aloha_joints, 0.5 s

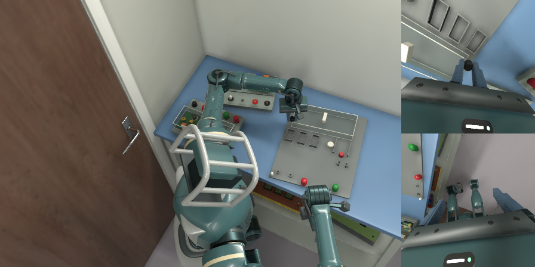R joints 116 38 -87 119 -63 96 -97, 334 -113 1103, 0 0 -100, 0 -100 0, 110. L joints 70 76 -70 104 -94 92 107, 414 406 933, 0 0 -100, -98 18 0, 19. Torso joints 380. Base. Camera 93 -585 2477, -4 55 -84, 98 -15 -15
[1.230, 1.332, -1.219, 1.822, -1.638, 1.610, 1.860, 0.17, 2.031, 0.672, -1.526, 2.079, -1.092, 1.675, -1.698, 1.00, 0.380, 0.000, 0.000, 0.000]

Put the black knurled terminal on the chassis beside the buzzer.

[1.152, 1.614, -1.215, 1.765, -1.565, 1.507, 1.824, 0.00, 2.031, 0.671, -1.527, 2.079, -1.092, 1.675, -1.698, 1.00, 0.380, 0.000, 0.000, 0.000]
